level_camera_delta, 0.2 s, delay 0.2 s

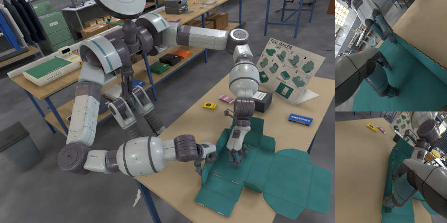R 45 812 635, 5 100 -4, 72 0 69, 47, tips 22 12 153, 21 104 154, 8 54 93. L 203 851 679, 20 96 -17, 61 1 79, 45, tips 20 -6 153, 22 -90 153, 9 -54 91. Base. Camera 1673, -10 60 80, 99 17 0

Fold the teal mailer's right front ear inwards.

R528497499505455498499t498500500i500500500m500500500 L501521499501500500503t501496500i500485501m500500500 B500500500
